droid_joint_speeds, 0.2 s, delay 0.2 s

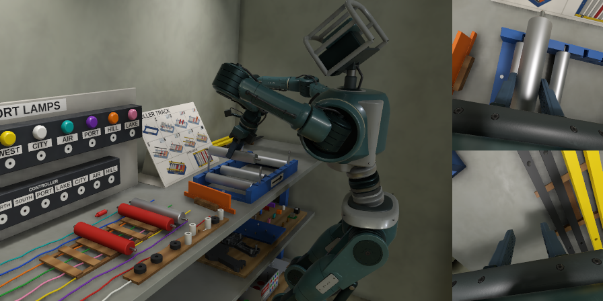R joints 107 54 -116 45 -75 89 -76, 528 -551 971, 0 0 -100, 90 -43 0, 44. L joints 116 18 -111 120 -101 68 95, 415 16 962, 43 -6 -90, -15 -99 -1, 37. Torso joints 355. Base. Camera -70 1342 1365, 35 -90 -27, -93 -37 4

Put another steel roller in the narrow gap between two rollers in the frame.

[0.00, 0.01, 0.00, 0.00, 0.00, 0.00, -0.01, 0.60, -0.31, -0.21, -0.28, -0.09, -0.45, -0.13, 0.31, 0.78, 0.001, 0.000, 0.000, 0.00]
